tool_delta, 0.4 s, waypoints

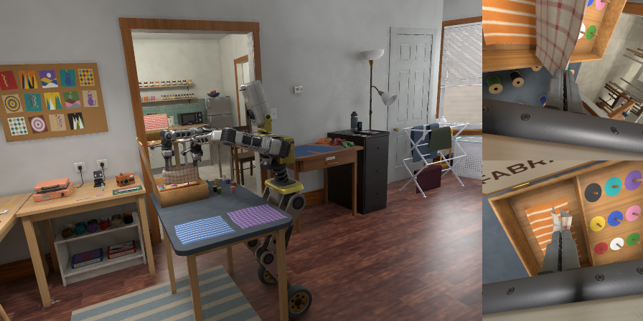R -498 400 1780, -12 99 7, -37 -11 92, 2. L -332 402 1841, -21 82 53, -31 -57 76, 2. Base. Camera 1416, -2 21 98, 100 7 0

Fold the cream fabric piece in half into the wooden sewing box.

R496518560486500495498 L501491565492502498498 B501500500
